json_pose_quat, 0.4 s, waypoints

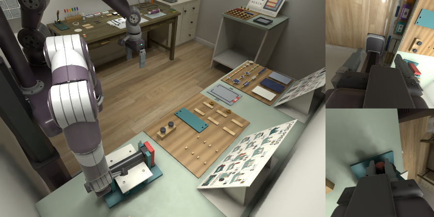R -47 -361 912, 5 40 -91, 14 90 41, 29. L 410 -42 1148, 0 0 -100, 0 -100 0, 94. Base. Camera -143 -769 1679, 53 49 -69, 71 -70 5
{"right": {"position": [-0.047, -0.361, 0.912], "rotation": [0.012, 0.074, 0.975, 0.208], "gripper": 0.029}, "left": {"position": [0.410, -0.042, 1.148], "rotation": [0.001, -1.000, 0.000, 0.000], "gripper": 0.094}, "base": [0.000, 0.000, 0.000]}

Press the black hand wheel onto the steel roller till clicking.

{"right": {"position": [-0.051, -0.360, 0.913], "rotation": [0.020, 0.077, 0.975, 0.208], "gripper": 0.019}, "left": {"position": [0.412, -0.042, 1.147]}, "base": [0.000, 0.000, 0.001]}
